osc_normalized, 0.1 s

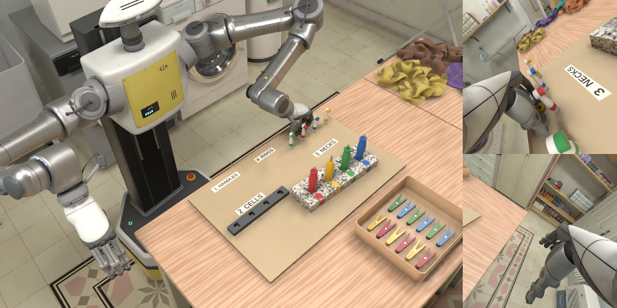R 553 -454 249, 0 0 -100, 98 -17 0, 104, tips 9 -10 133, 25 112 135, 7 113 135, -11 113 131. L 495 322 15, 1 5 -100, -9 -99 -5, 17, tips 16 -27 121, 17 -75 123, 7 -47 80, -11 -44 71. Base. Camera 1128 -572 1076, -51 45 -73, 70 71 -6

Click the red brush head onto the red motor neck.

[0.001, -0.002, -0.001, 0.000, 0.000, 0.000, -1.00, 0.000, 0.000, 0.000, 0.000, 0.000, 0.000, 0.000, 0.000, 0.000, 0.000, 0.000, 0.000, 0.000, 0.000, 0.000, -0.002, -0.003, -0.016, 0.79, 0.000, 0.000, 0.000, 0.000, 0.000, 0.000, 0.000, 0.000, 0.000, 0.000, 0.000, 0.000, 0.000, 0.000, 0.000]
